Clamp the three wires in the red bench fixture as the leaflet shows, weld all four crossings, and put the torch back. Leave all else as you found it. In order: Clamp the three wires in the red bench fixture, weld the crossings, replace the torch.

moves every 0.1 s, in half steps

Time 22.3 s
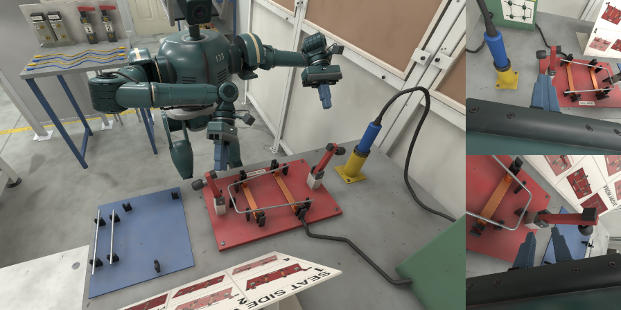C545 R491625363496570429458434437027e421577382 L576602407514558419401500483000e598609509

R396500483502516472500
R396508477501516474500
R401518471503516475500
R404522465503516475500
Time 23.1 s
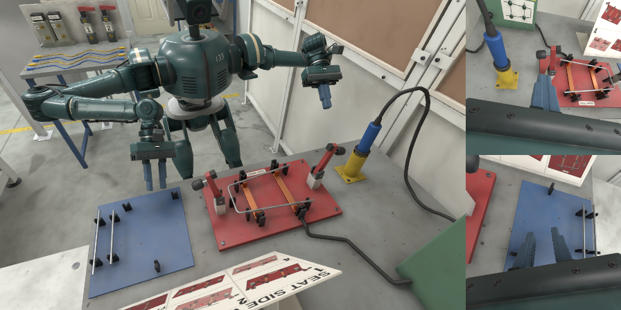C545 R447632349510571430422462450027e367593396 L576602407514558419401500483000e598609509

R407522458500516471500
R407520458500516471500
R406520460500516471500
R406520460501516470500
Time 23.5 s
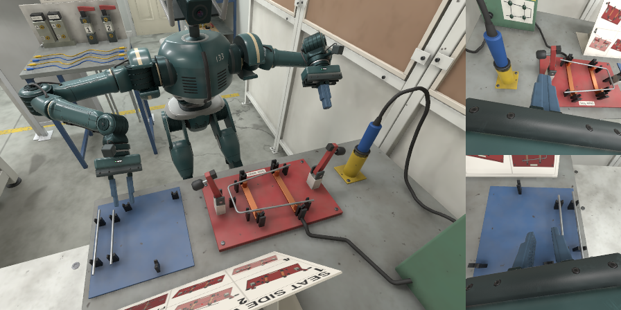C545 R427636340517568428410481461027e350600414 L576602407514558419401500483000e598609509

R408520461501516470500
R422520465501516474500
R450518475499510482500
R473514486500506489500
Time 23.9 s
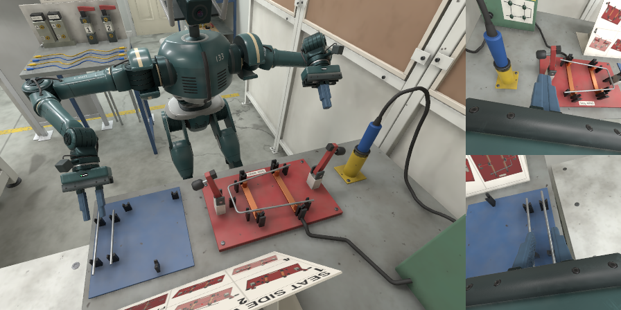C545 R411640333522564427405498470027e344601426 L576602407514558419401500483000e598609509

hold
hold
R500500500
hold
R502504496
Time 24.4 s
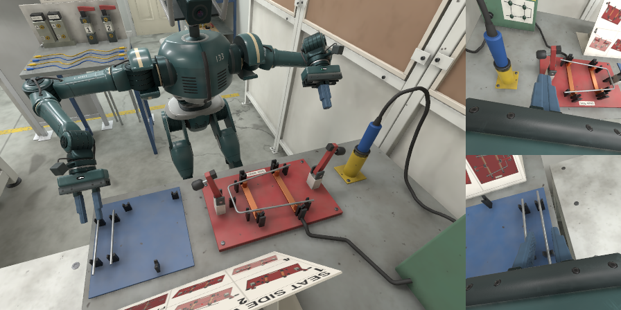C545 R409641332523564427404502471027e344601426 L576602407514558420401500483000e598609508

R503514493498498499500
R506524487
R506534483498500499500
R506536481497500501500
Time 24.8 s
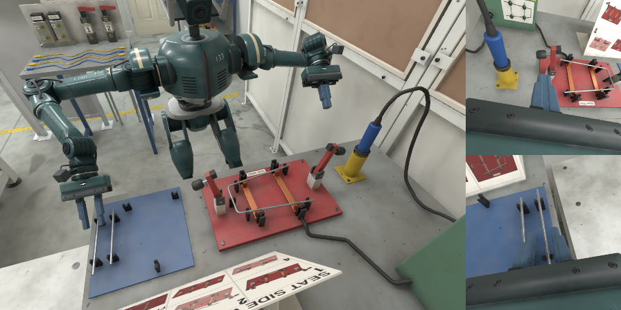C545 R410645329524563426404502470027e345601424 L576602407514558419401500483000e598609508

R505530485497498501500
R503524488
R502514495498500499500
R501506498
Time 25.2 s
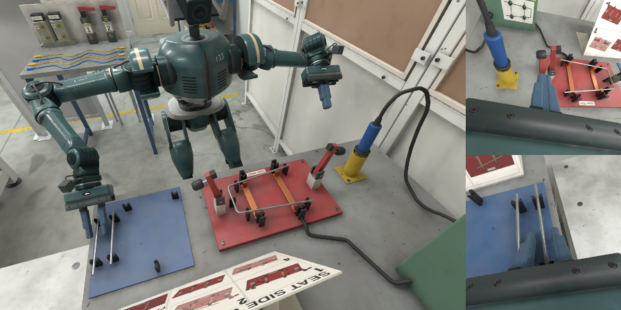C545 R411652326524562425405501470027e347602421 L576602407514558420401500483000e598609508

hold
hold
R500498500500500500473
hold
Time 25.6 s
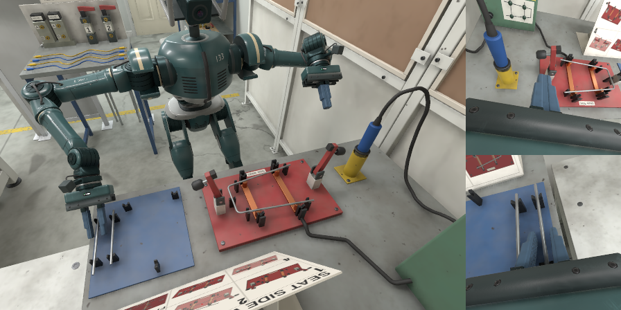C545 R411652326524562425405501470022e347602421 L576602407514558420401500483000e598609508

hold
hold
hold
hold
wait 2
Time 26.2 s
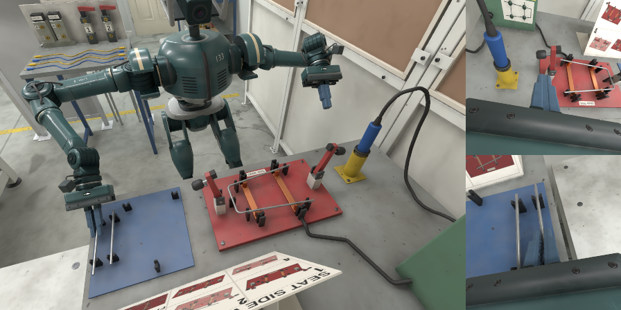C545 R411652326524562425405501470005e347602421 L576602407514558420401500483000e598609508

R501482498
R503460499
R515438505501500498500
R533424510
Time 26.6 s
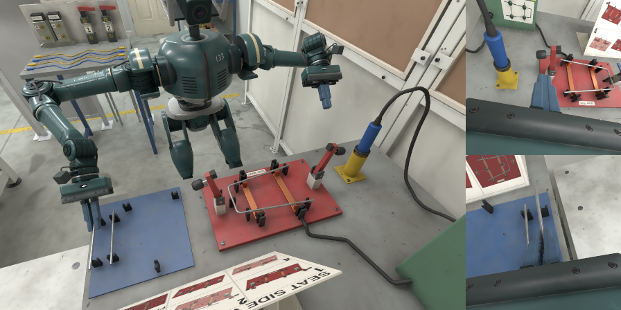C545 R413641327525562425405502470005e346601421 L576602407514558420401500483000e598609508

R553424518501500498500
R572434526
R583442531501500498500
R586448532501500498500e533478451 Le500498500
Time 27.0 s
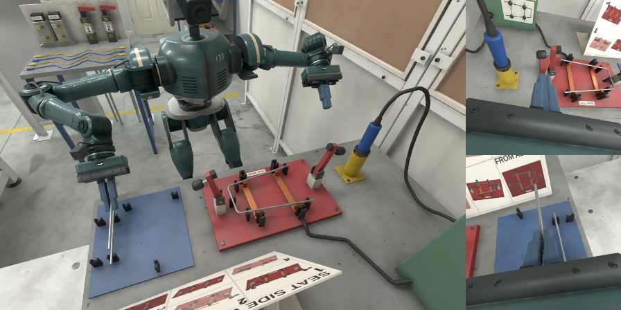C545 R427629332525562425405503470005e350600415 L576602407514558420401500483000e598609508

R588452533502500496500e539474447
R587454535e544470447
R588460538501500498500e552472444
R588458538501500498500e558468445
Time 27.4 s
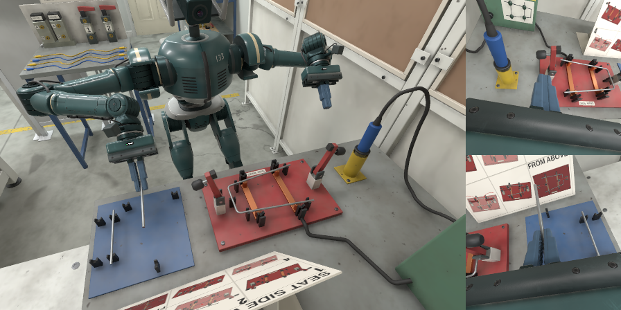C545 R449617341527562426405505470005e360593403 L576602407514558420401500483000e598609508

R588458538501500498500
R588458538501500498500
R589460540502500496500
R589462540
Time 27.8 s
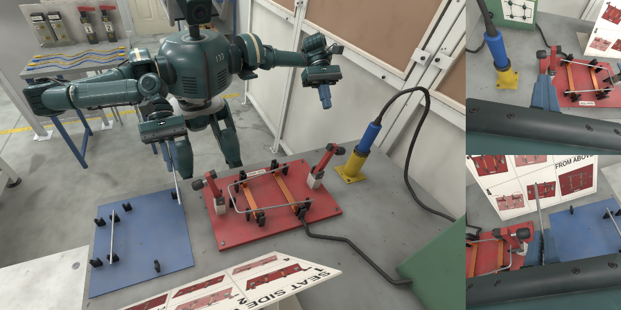C545 R466609349527562427405507471005e376586391 L576602407514558420401500483000e598609508

R591466541499498497500e587460467
R592474539499498497500e590458475
R595490537502500496500
R598508531
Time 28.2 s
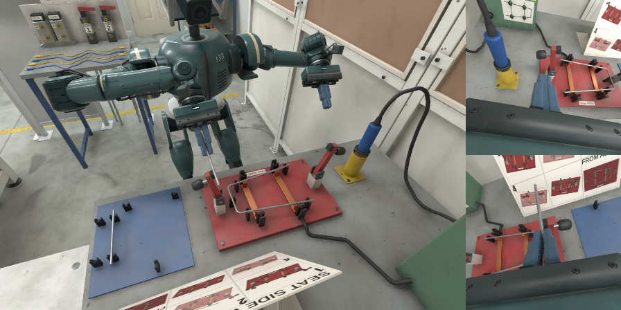C545 R490604359529562427405510470005e397578384 L576602407514558420401500483000e598609508

R596526526499500497500
R595538523
R592548520502498496500e592512496
R588552518502498496500
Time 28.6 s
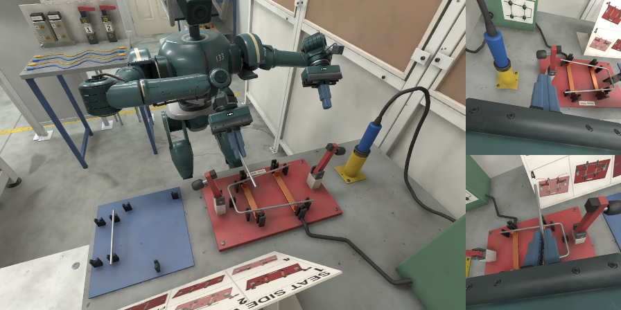C545 R508612363530562428405511470005e419579382 L576602407514558420401500483000e598609508

R587554517
R587554515499500497500
R587556515500500496500
R586558515500498496500
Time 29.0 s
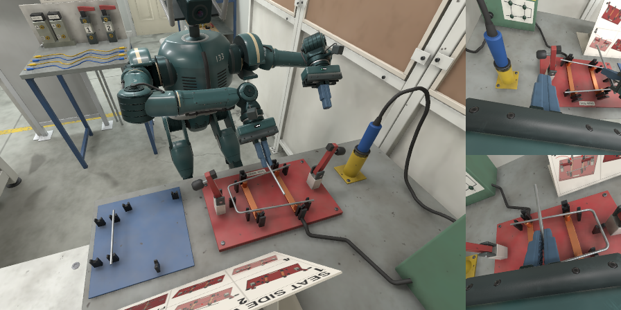C545 R528624367531562428405513471005e439585384 L576602407514558420401500483000e598609508

R582558513
R576556512501498498500
R553544509e547524521
R525530503499500497500e521510512
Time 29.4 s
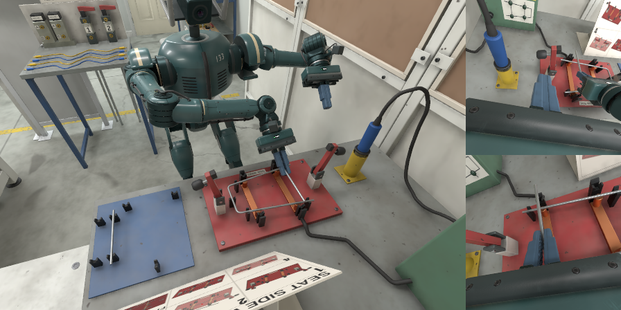C545 R544637370532562429406515470005e454593389 L576602407514558420401500483000e598609508

R509514500e509508504
Re500502500
hold
hold
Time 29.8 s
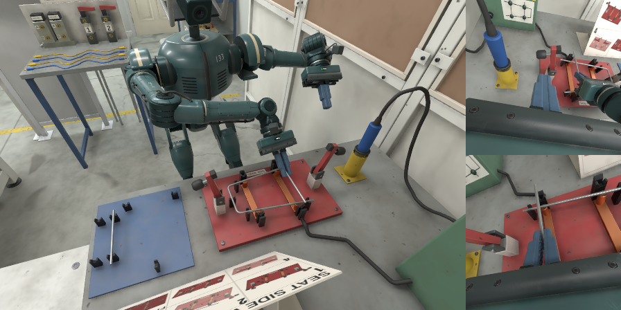C545 R545638370533562428406515470005e455594390 L576602407514558420401500483000e598609508

R498514499
R497526501501500498500
R497528501
R498524499
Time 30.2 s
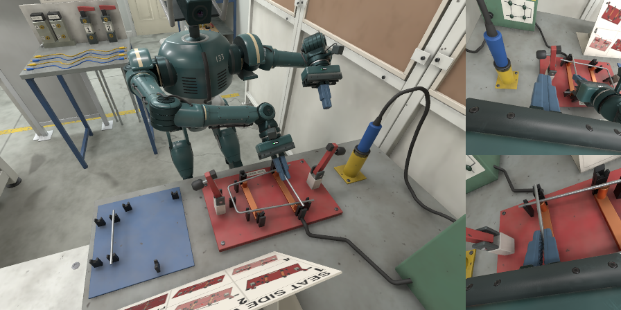C545 R545643370533562429406516470005e455596389 L576602407514558420401500483000e598609508

R500520500
R500516500
R500510500
R498506499
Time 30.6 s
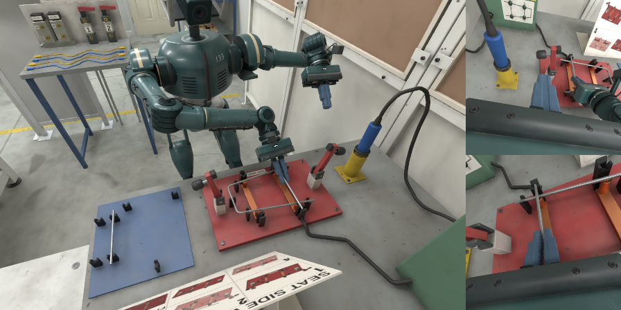C545 R545646370533562429406516471005e455598389 L576602407514558419401500483000e598609508

hold
hold
R500500500
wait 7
R500500500500500500521
hold
hold
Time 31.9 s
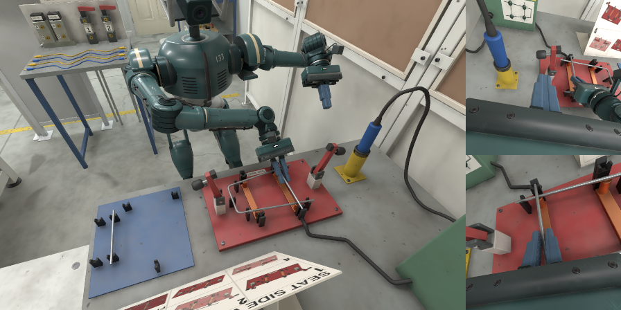C545 R545646370533562429406516471014e455598389 L576602407514558420401500483000e598609508

hold
hold
hold
R499496502
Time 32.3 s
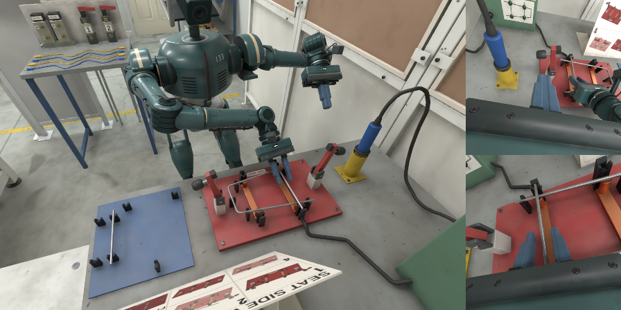C545 R545646370533562429406516470026e455598389 L576602407514558420401500483000e598609508

R495484506
R487470509
R471458511
R452452509
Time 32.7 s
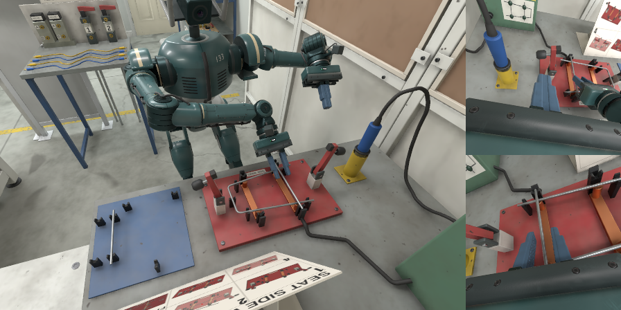C545 R542641372533562429406516470026e452594388 L576602407514558419401500483000e598609508

R429456501
R412466491501500503500
R404476483
R402484480e406480479
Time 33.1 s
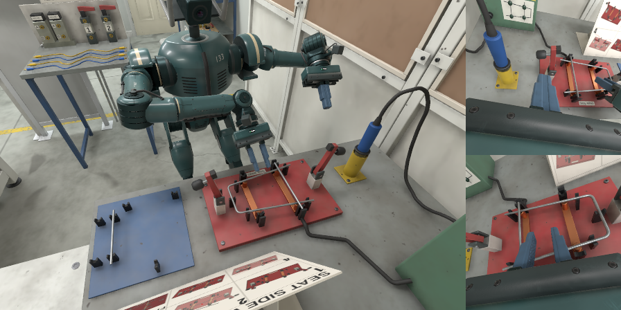C545 R526632371533562429406516470026e435589382 L576602407514558419401500483000e598609508

R400490479499502502500
R401494477498502504500
R400498473500500504500
R399500470500500504500
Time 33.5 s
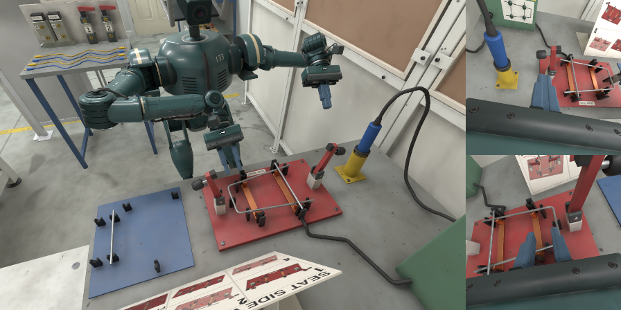C545 R501630365532562428406514470026e413587380 L576602407514558419401500483000e598609508

R402502469e393500513
R403504467498502504500e394502520
R406510464e400512527
R409514459500500504500e401516534
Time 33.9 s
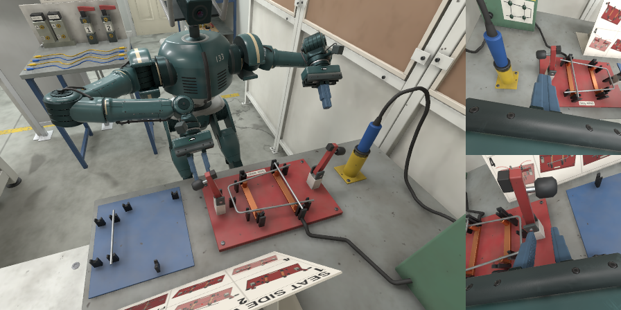C545 R479631358530562427405511470026e389589384 L576602407514558419401500483000e598609508

R408512456500500504500e404518542
R407512458498500504500e410518549
R408514461498500504500
R406514460498500504500
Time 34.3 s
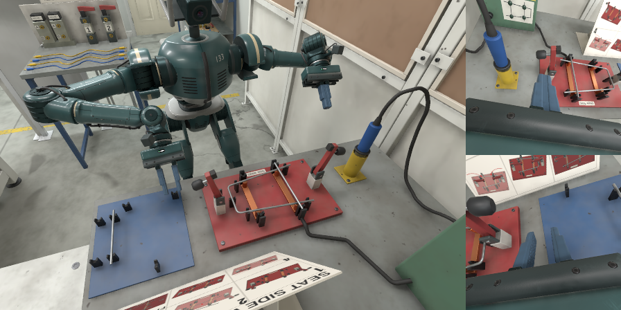C545 R461633349529562427405508470026e368593395 L576602407514558419401500483000e598609508

R406514460500500504500
R406514460500500504500
R407514462498502504500
R409516463498502504500
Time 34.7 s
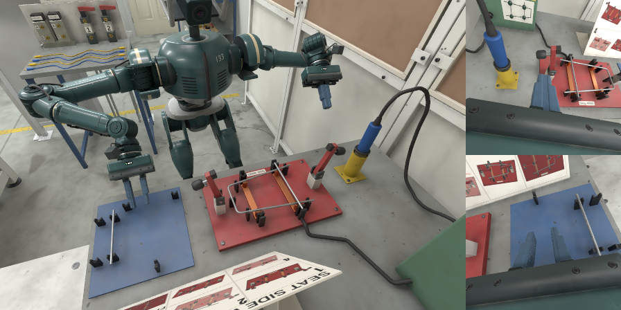C545 R438637339526562426405505470026e354598409 L576602407514558419401500483000e598609508

R409516463498500504500
R418516467498500504500
R443516476
R472514485
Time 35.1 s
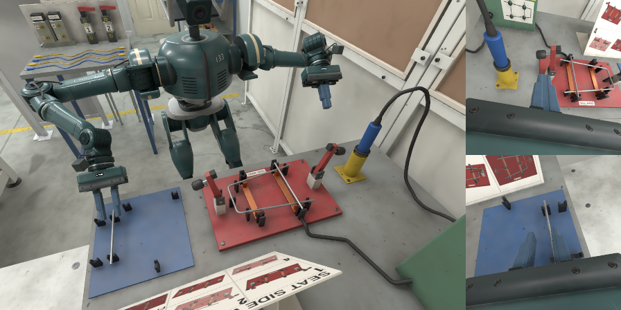C545 R421640332525562425405502470026e348601419 L576602407514558419401500483000e598609508

R490508493
hold
R500500500
hold
R501502498
R502512495
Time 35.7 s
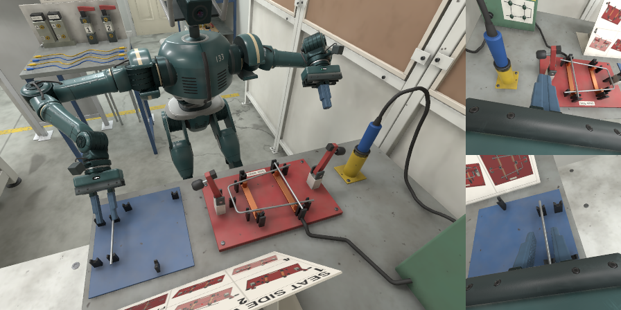C545 R419641331524562425404502471026e347601419 L576602407514558420401500483000e598609508

R503524493
R503534488
R504538486499500502500
R506534487
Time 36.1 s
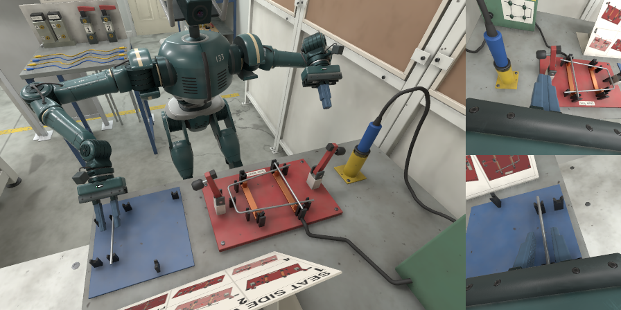C545 R420648329524562425404502471026e349601416 L576602407514558420401500483000e598609508

R504526491
R501514494
R501506498
R500502500
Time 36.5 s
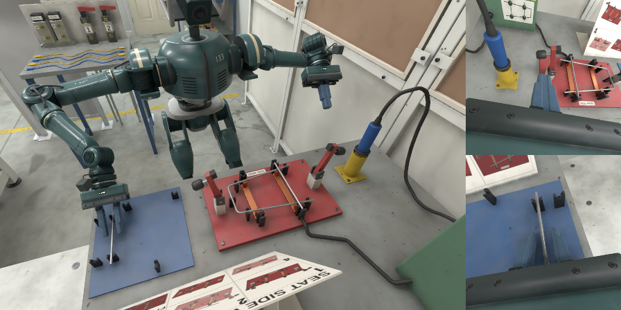C545 R421652327524562425404501471026e350602414 L576602407514558420401500483000e598609508

hold
R500500500500500500474
hold
hold
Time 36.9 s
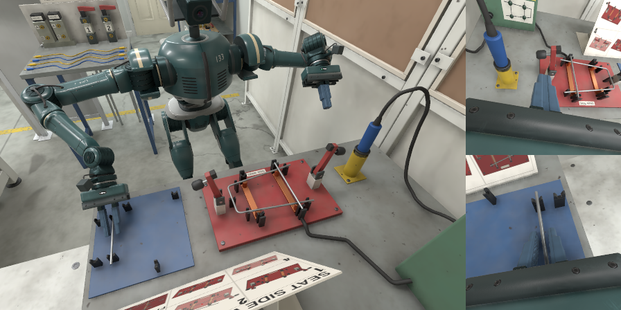C545 R421652327524562425404501471013e350602414 L576602407514558420401500483000e598609508

hold
hold
hold
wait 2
R500480500
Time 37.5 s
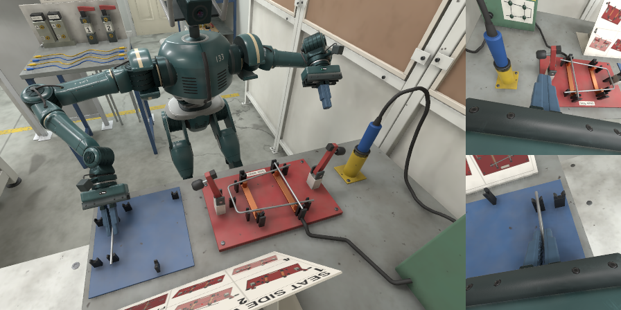C545 R421652327524562425404501471005e350602414 L576602407514558420401500483000e598609508

R503456499
R514432504
R528414511501500498500e505482494
R548416520e515476481 Le501498503
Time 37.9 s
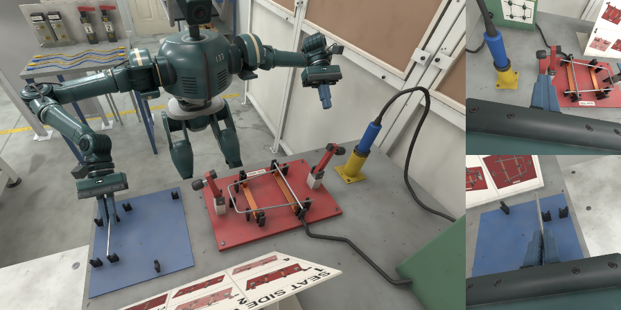C545 R424638328524562425404502471005e350600414 L576602407514558420401500483000e598608509

R567424526
R578434531501500498500
R584444538
R587448540501500498500
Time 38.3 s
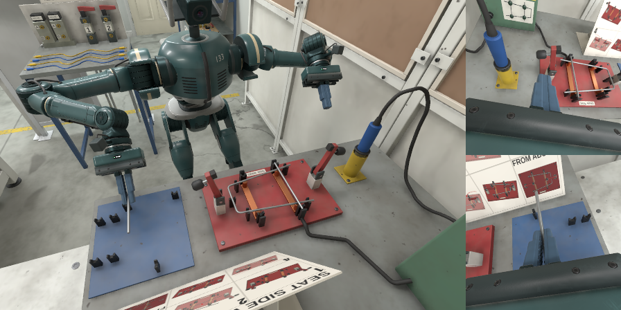C545 R438624335525562426405503470005e357594406 L576602407514558420401500483000e598609508

R587450540e555458450
R587454541501500498500e563454454
R588456542e569458454
R591456541501498498500e576456458
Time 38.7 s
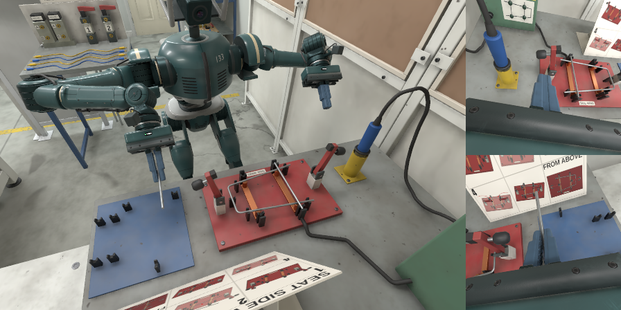C545 R460613345526562426405505470005e371584395 L576602407514558420401500483000e598609508

R591460541e582452465
R594466540501500498500e589456468
R596474539501500498500e596462473
R598488536499500497500e600470477
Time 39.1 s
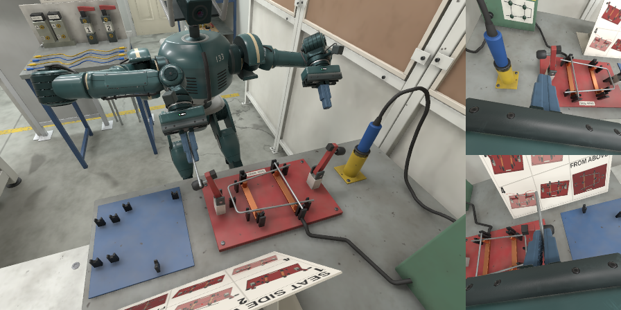C545 R481605355527563427405506470005e391575387 L576602407514558420401500483000e598609508

R600506532e603482481
R595534523501498498500e597498485
R586558515
R571576508499500497500
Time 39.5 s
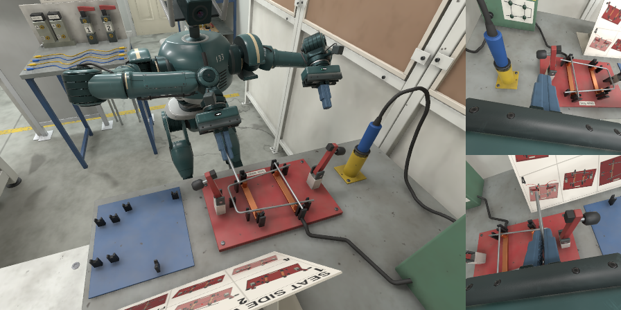C545 R502612360528563427405507470005e413574384 L576602407514558420401500483000e598609508

R560588503499500497500
R552592497501498498500
R544590496501498498500e549546494
R528572495e532532497
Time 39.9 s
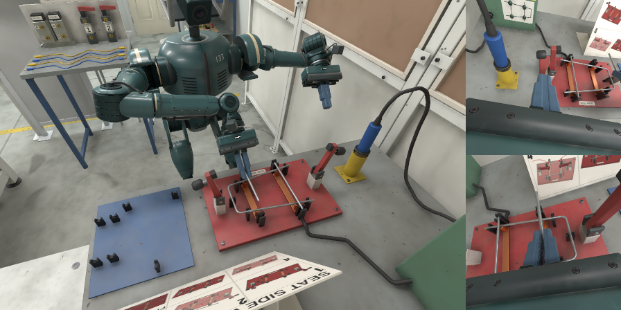C545 R514632360529563428405509470005e427584381 L576602407514558420401500483000e598609508

R512548497
R503524499
R500508500
hold
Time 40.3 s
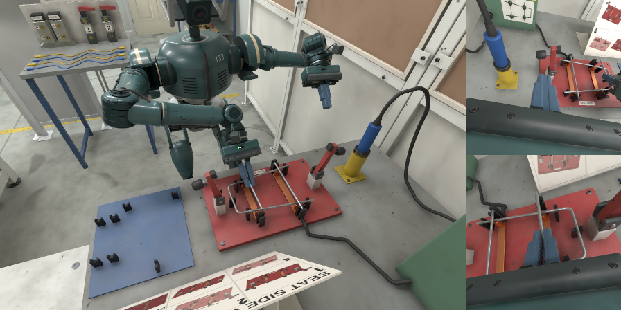C545 R516638360529563428405509469005e429587381 L576602407514558420401500483000e598609508

hold
R502512496
R504524495500502500500
R503526497
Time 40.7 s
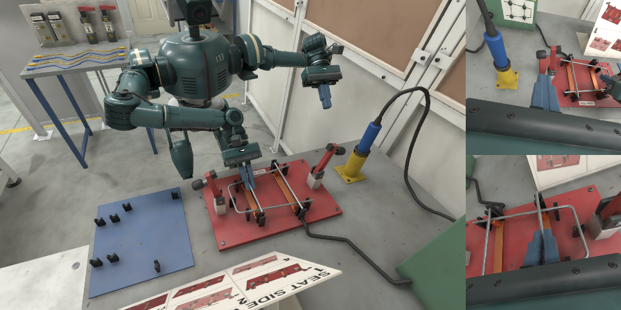C545 R517642359528563428405509470005e430589381 L576602407514558420401500483000e598609508

R500522500
R500518500
R500516500
R500512500
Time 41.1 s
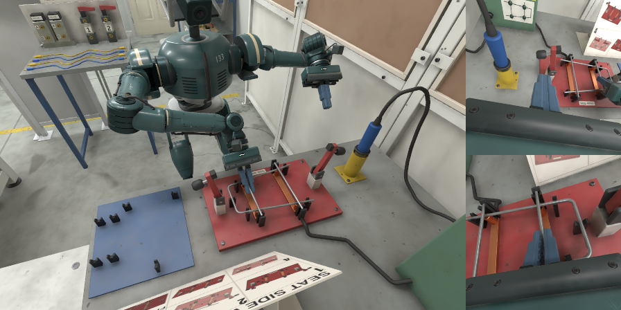C545 R517646359528563428405509470005e431591381 L576602407514558420401500483000e598609508

hold
hold
R500500500500500500521 L510514493500494500500
R499498502 L519532482499488502500
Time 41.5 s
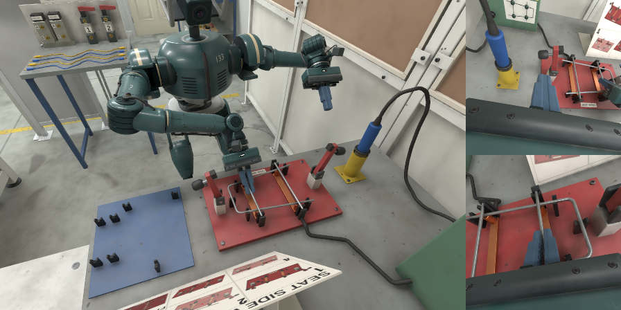C545 R517646359528563427405509470009e431592381 L578604406516558420402500480000e598609508

R498484505 L532554468499480502500
R491466511500500500486 L541568457500472500500
R475450517498496499500 L542572446500468500500
R457440522497492501500e447456500 L537566438500470500500
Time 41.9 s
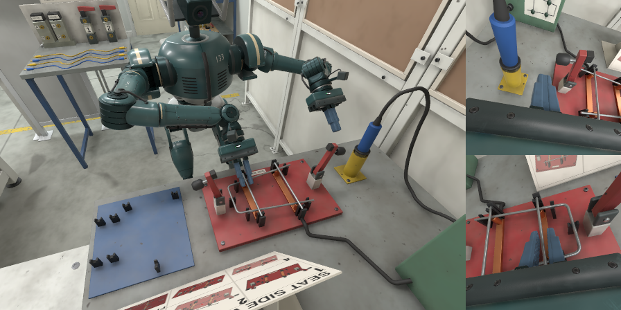C545 R513637362530562427406509468010e427588381 L587619395532558425408499460000e597616501

R434442519497490501500 L532550429500476500500
R417454513497490501500 L527532426500482500500
R405470505497490501500 L519514438500490500500
R402480498497490503500e381492516 L513502457
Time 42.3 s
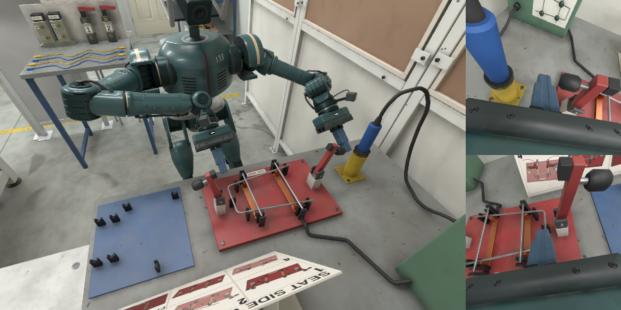C545 R494628364536560428409507460000e407582382 L592625381540558429413499450000e594624485

R403484487497488503500e378500528 L507498479
R406488475497488503500e371510538
R415488459496488500500e385522547
R431488445496488500500e402524548 L500500500
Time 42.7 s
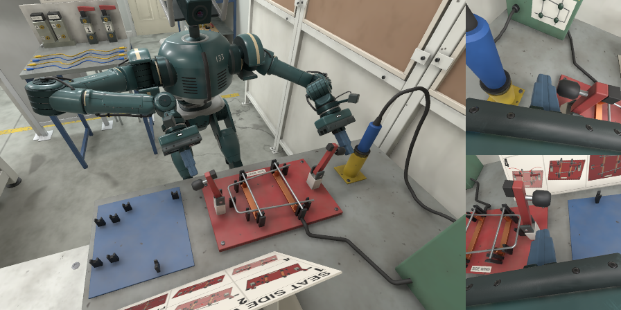C545 R474625357542558430413505452000e379584390 L592625380540558429413499450000e593624483

R459492431497490503500e442516531
R486496428497490503500e482506511
R503498440
R508498458
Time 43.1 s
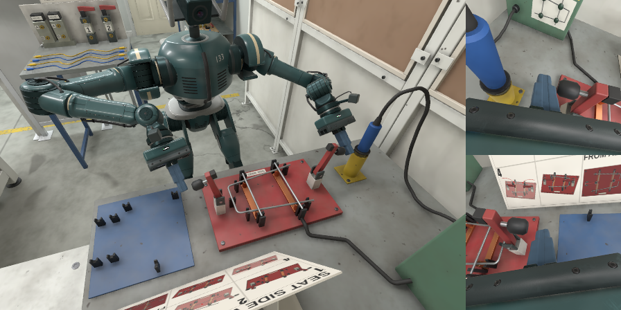C545 R471624344545557431415502447000e372586394 L592625379540558429413499450000e593624483

R508500477
hold
hold
hold
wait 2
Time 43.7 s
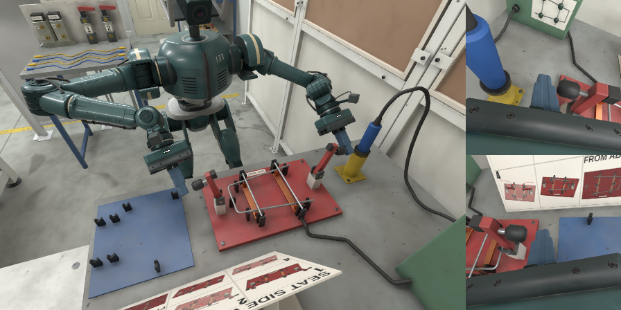C545 R472624341545557431415502447000e374586393 L592625379540558429413499450000e593624483

L499498497
hold
hold
hold
R516490503500498500500 L486490496
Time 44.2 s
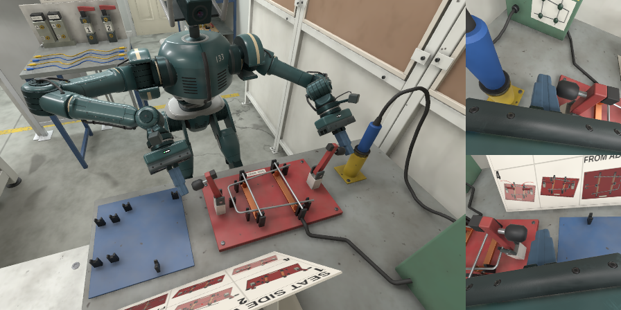C545 R472624341545557431415502447000e374586393 L592625379540558429413499450000e593624482

R534480507498496499500 L471480491501502498500
R547470512498496499500 L457472487502508496500
R553466515500494500500 L447468482501514498500
R561468516500492500500e547470484 L438470481502516501500
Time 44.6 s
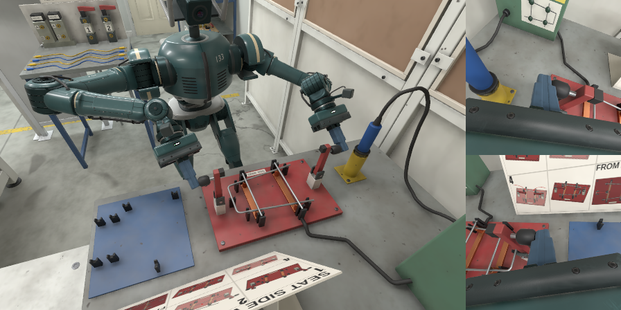C545 R479619343547556432417502445000e380583390 L586620377538558428411501454000e592623476

R564472518498492499500 L436476482500518500500
R566480519498492499500 L434484481500518500500
R565488521500492500500 L434492481499516502500
R564500523500492500500 L434500481499516502500
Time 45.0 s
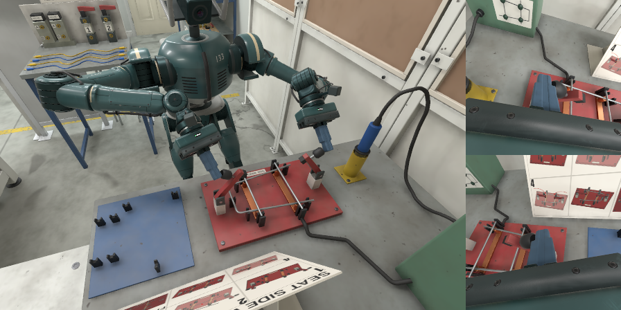C545 R494614347550556434420502440000e392578386 L572616373529558424406501465000e589622469

R564508523498492499500e554494487 L436510482500516500500
R556516521498492499500e548496491 L444518483500514500500
R547524517500494500500 L454524486499514502500
R538528513501494498500 L464526488500512500500
